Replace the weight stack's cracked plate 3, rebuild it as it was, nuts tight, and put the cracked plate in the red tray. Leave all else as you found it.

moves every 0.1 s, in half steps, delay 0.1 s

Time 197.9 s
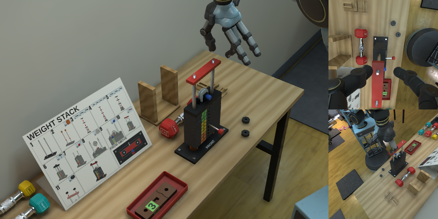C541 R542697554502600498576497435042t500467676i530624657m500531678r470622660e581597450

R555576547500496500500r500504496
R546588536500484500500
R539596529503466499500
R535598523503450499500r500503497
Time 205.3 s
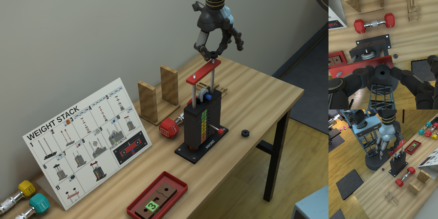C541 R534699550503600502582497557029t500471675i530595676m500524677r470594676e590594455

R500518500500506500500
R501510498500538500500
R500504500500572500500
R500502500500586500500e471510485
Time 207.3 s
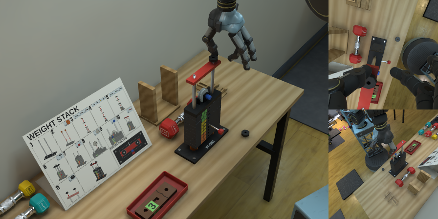C541 R545702551502600499589497455037t500465676i530595676m500525677r470594676e588593450

R504498459498468499500t500501499
R484500463499466497500t500498500
R468502476501466498500t500496501
R461502490500468500500t500493502
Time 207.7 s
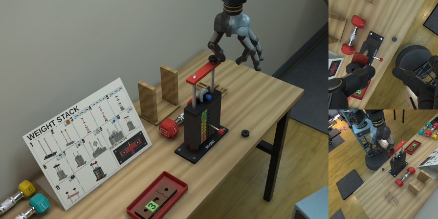C541 R547701544503600499596497473033t500473674i530598675m500529677r470597674e592591447

R456502509500468500500t500490502
R456504526500470500500t500488503
R465504544500470500500t500486503
R484504556501472498500t500488503
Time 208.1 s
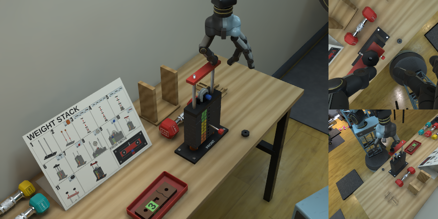C541 R537701544503600500600497500037t500469674i530599674m500529677r470598674e588594451

R503502555500472500500t500494501
R515498546500470500500
R525500538502470501500t500501500
R534500528502470501500t500504499
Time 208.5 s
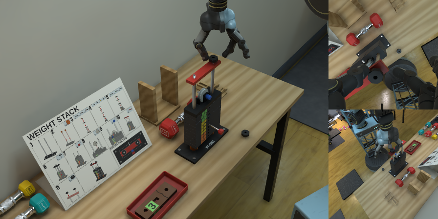C541 R537702555503600500598497519048t500459676i530599674m500529677r470598674e586596457

R541498511500470500500t500507499
R543500493500470500500t500511498
R541500472498468499500t500515498
R525498452498464499500t500513498
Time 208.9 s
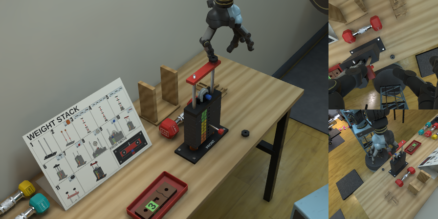C541 R543702560502600502593497538048t500458676i530599674m500529677r470598674e590595459

R496496449500462500500t500505499
R476502464501464498500t500501500
R464504478501466498500t500497501
R454502486500468500500t500493503
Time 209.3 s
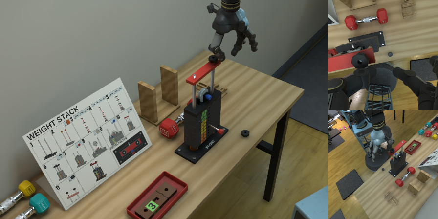C541 R545701551502600502579497561028t500478672i530599674m500529677r470598674e595592454

R444502501500470500500t500488504
R439504519500470500500t500483505
R433504539501470503500t500477506
R431510552502472504500t500472507
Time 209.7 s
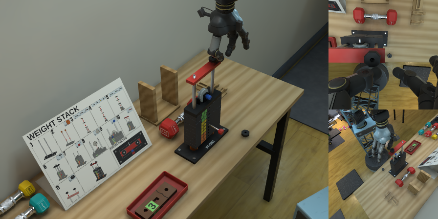C541 R541701550503600501565497576021t500485670i530599674m500529677r470598674e593593456

R488510507498500499500t500475508m500497500 B500500500
R489506505t500474508
Rt500477506m500497500
hold
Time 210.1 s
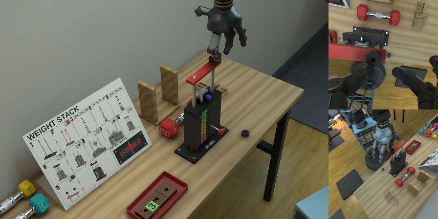C541 R540700551504600499559498580037t500467675i530599674m500528677r470598674e594593457

R503504502t500495501
Rt500510499i500512494m500501501r500511495
Rt500515498i500519489r500514492
Ri500518488r500520488
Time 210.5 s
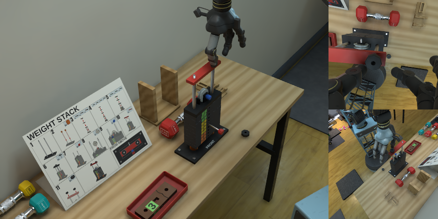C541 R540701551504600500561498579046t500458678i530605672m500527678r470603672e593593457

R498500499t500509498i500511492m500504500
R492500497t500508498i500506495r500510493
R482500490502500501500t500507497i500504497
R474500492503500502500t500507497
